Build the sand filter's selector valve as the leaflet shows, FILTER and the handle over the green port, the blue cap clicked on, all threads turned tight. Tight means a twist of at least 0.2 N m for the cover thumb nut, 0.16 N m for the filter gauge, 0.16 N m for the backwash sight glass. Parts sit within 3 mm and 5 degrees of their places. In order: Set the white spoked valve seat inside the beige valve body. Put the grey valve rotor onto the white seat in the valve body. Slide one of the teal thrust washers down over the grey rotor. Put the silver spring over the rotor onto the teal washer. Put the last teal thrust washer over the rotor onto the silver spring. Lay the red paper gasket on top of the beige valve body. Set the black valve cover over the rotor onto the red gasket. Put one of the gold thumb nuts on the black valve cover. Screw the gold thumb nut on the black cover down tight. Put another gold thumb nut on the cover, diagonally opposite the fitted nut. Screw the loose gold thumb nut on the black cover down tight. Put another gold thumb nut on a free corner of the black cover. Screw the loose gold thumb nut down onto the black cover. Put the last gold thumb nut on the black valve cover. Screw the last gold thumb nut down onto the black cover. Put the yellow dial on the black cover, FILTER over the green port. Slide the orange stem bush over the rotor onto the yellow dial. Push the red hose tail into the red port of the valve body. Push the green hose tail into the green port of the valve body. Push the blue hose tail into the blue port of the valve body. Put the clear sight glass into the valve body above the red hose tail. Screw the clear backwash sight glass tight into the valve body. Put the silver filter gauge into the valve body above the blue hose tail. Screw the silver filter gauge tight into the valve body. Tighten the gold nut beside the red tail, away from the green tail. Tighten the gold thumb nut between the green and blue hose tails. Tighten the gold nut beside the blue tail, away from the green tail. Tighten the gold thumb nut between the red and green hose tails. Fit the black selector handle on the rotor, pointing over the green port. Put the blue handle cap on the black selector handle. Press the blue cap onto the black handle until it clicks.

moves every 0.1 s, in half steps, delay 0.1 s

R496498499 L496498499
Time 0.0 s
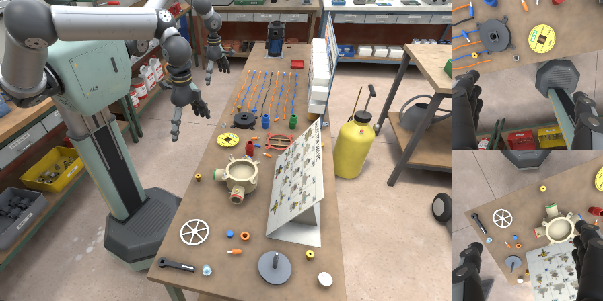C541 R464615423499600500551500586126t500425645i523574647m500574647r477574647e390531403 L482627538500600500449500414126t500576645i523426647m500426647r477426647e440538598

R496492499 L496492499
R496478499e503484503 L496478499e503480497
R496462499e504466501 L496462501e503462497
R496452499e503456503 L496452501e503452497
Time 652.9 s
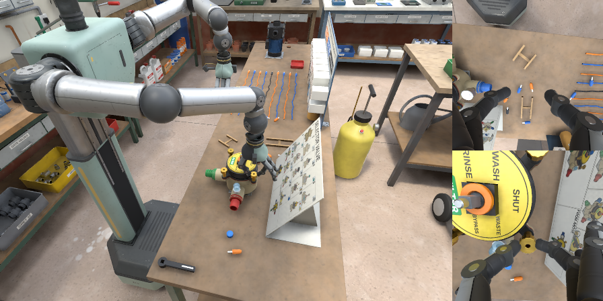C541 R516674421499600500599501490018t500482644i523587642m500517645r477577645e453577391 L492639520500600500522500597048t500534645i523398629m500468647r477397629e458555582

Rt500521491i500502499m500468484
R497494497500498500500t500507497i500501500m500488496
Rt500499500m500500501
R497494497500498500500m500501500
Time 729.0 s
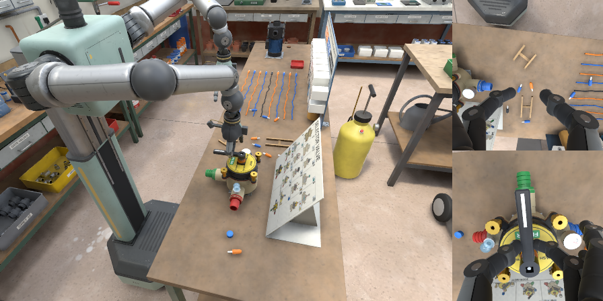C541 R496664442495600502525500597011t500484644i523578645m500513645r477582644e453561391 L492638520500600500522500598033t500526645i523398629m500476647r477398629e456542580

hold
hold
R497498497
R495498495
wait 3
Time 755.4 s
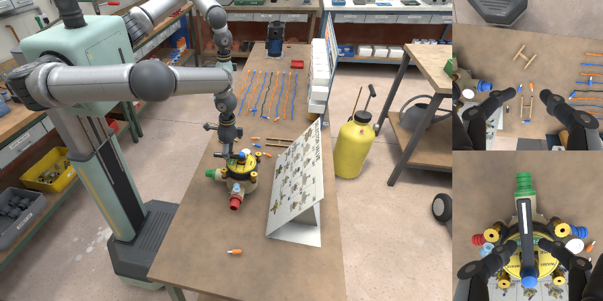C541 R494666442499600500525500597029t500476645i523602629m500522646r477602629e452560390 L492638520500600500522500598033t500526645i523398629m500476647r477398629e456543580

R497466497
R499480498
R498494499
hold
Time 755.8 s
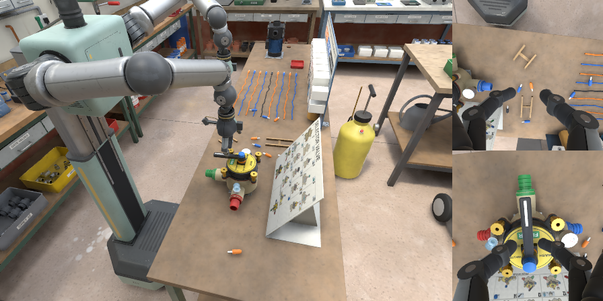C541 R493660442499600500525500597029t500476645i523602629m500522646r477602629e452556389 L492637520500600500522500598033t500526645i523398629m500476647r477398629e456542580

hold
R491476487t500497500m500503500
R482454473t500494500m500507500
R469452444t500493500m500507500
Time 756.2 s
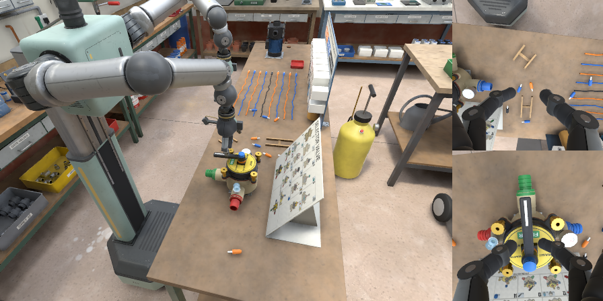C541 R493658442499600500525501597030t500475645i523602629m500523646r477602629e451555388 L492638520500600500522500598033t500526645i523398629m500476647r477398629e456542580

R454466422
R451474411e456478414
R450476406500498500500e449476417
R449478408e445484418
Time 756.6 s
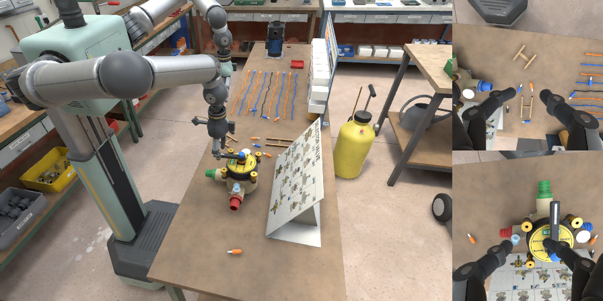C541 R485650427500600500525500597042t500469645i523602629m500529646r477602629e444549372 L492637519500600500522500598033t500526645i523398629m500476647r477398629e456542580

R447478408e440484422
R449478410
R451478411
R450478406500498500500
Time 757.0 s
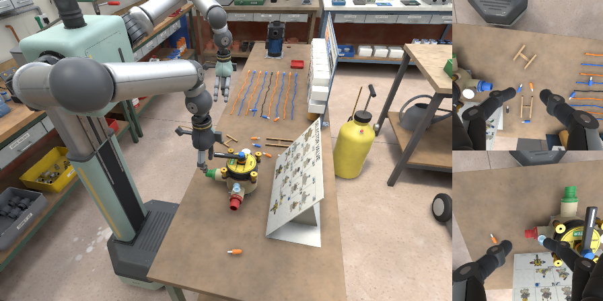C541 R475645407500600500524500597043t500469645i523602629m500530646r477602629e430546354 L492638519500600500522500598033t500526645i523398629m500476647r477398629e456543580

R451478409
R454480416e427498448
R457482425e432498458
R465484437e443502467
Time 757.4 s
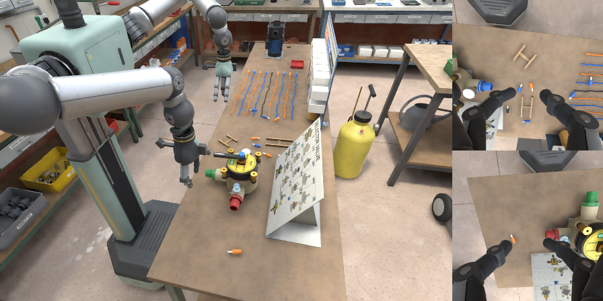C541 R465641387500600500523500597043t500469645i523602629m500530646r477602629e413545340 L492637519500600500522500598033t500526645i523398629m500476647r477398629e456543580

R472488449499500502500e457504476
R479490461
R483492471
R488494484
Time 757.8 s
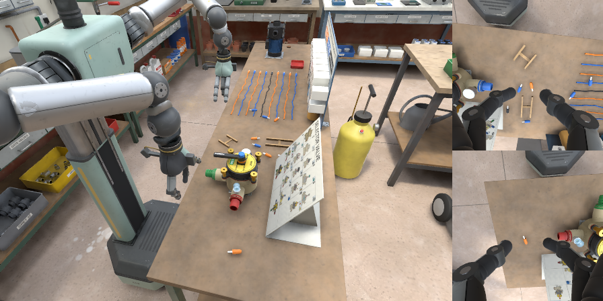C541 R459638376500600500523500597043t500469645i523602629m500530646r477602629e402546334 L492637519500600500522500598033t500526645i523398629m500476647r477398629e456543580

hold
hold
hold
hold
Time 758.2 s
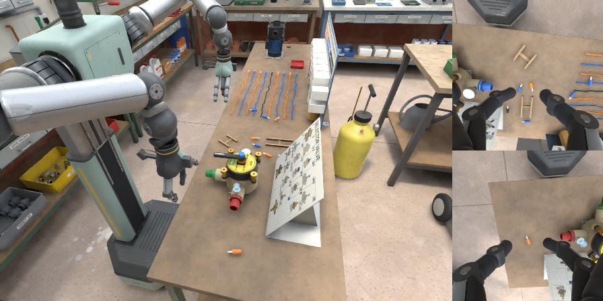C541 R458638373500600500523500597043t500469645i523602629m500530646r477602629e400546333 L492637519500600500522500598033t500526645i523398629m500476647r477398629e456543580

hold
R499500502
hold
hold
hold
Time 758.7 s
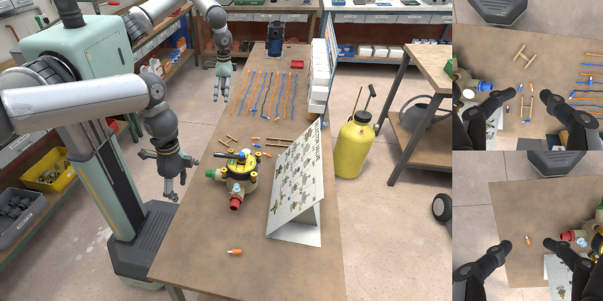C541 R458638374500600500523500597043t500469645i523602629m500530646r477602629e400546333 L492637519500600500522500598033t500526645i523398629m500476647r477398629e456543580

hold
hold
hold
hold
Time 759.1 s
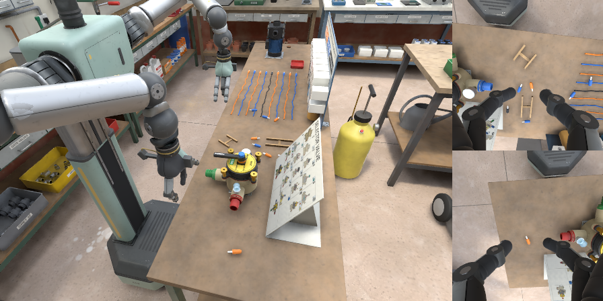C541 R458638374500600500523500597043t500469645i523602629m500530646r477602629e400546333 L492637519500600500522500598033t500526645i523398629m500476647r477398629e456543580

hold
hold
hold
hold
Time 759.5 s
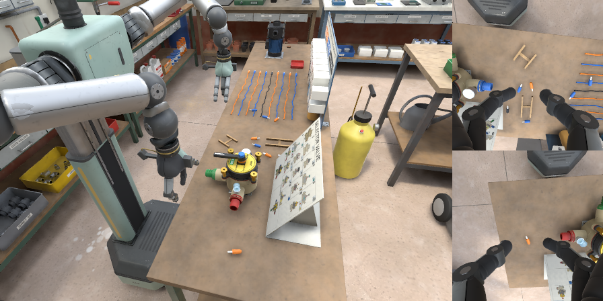C541 R458638374500600500523500597043t500469645i523602629m500530646r477602629e400546333 L492637519500600500522500598033t500526645i523398629m500476647r477398629e456543580

done
